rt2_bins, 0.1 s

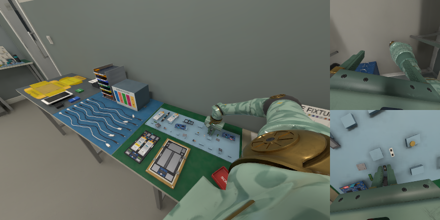R 299 -624 914, 0 -1 -100, 97 26 0, 12. L 299 398 1161, 0 0 -100, 0 -100 0, 110. Base. Camera 95 -53 1528, 62 -48 -62, -62 -79 0

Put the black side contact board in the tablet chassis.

0 128 128 128 128 128 128 239 128 128 128 128 128 128 0 128 128 128
